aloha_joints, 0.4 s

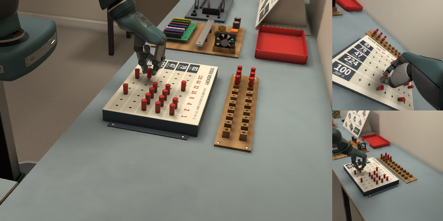R joints 15 3 135 5 0, 483 -99 59, 0 0 -100, 97 -26 0, 0, tips 16 38 124, 17 57 125, 7 45 62. Torso joints 485. Camera 631 -936 447, -11 86 -51, 99 15 4
[0.265, 0.054, 2.355, 0.087, -0.002, 0.00, 0.016, 0.038, 0.124, 0.017, 0.057, 0.125, 0.007, 0.045, 0.062, 0.485]

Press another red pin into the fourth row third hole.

[0.265, 0.079, 2.362, 0.056, -0.002, 0.00, 0.020, 0.061, 0.114, 0.020, 0.033, 0.114, 0.007, 0.045, 0.062, 0.485]
